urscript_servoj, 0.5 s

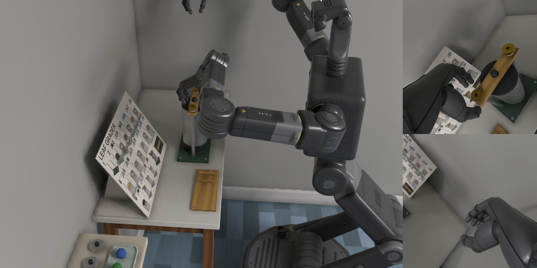R joints -41 140 51 42 136 -78 -30, 584 -404 484, 0 0 -100, 89 45 0, 27, tips 15 26 124, 21 68 126, 4 68 125, -12 68 121, -28 70 109. L joints 105 20 -89 101 68 -77 68, 499 -25 274, 0 0 -100, -96 28 0, 50, tips 15 -14 124, 24 -79 126, 6 -79 126, -10 -40 66, -21 -39 60. Torso joints 270. Base. Camera 128 1311 1132, 20 -78 -59, -97 -24 0
servoj([-0.7147, 2.4381, 0.8937, 0.7409, 2.3726, -1.3661, -0.5245]) # right
rq_move(182) # right
set_thumb([0.015, 0.026, 0.124]) # right
set_index([0.021, 0.068, 0.126]) # right
set_middle([0.004, 0.068, 0.125]) # right
set_ring([-0.012, 0.068, 0.121]) # right
set_little([-0.028, 0.070, 0.109]) # right
servoj([1.8267, 0.3487, -1.5497, 1.7588, 1.1781, -1.3511, 1.1818]) # left
rq_move(122) # left
set_thumb([0.015, -0.014, 0.124]) # left
set_index([0.024, -0.079, 0.126]) # left
set_middle([0.006, -0.079, 0.126]) # left
set_ring([-0.010, -0.040, 0.066]) # left
set_little([-0.021, -0.039, 0.060]) # left
set_torso([0.270])
set_base([0.000, 0.000, 0.0000])

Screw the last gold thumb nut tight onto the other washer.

servoj([-0.7178, 2.4343, 0.8924, 0.7498, 2.3715, -1.3591, -0.5225]) # right
rq_move(181) # right
set_index([0.021, 0.069, 0.126]) # right
set_little([-0.027, 0.071, 0.109]) # right
servoj([1.9244, 0.4708, -1.4893, 1.9251, 1.2940, -1.4329, 1.2053]) # left
set_thumb([0.015, -0.014, 0.125]) # left
set_index([0.024, -0.080, 0.126]) # left
set_little([-0.022, -0.039, 0.059]) # left
set_torso([0.273])
set_base([0.000, 0.000, 0.0001])
